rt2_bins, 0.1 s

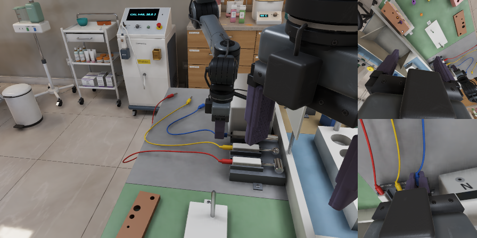R 158 8 52, 0 0 -100, -65 -76 0, 13. L 389 401 359, 0 0 -100, 0 -100 0, 94. Base. Camera 584 513 540, -41 -73 -55, -86 51 -4

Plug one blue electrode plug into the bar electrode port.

0 125 130 128 129 130 128 238 128 128 128 128 128 128 0 128 128 128
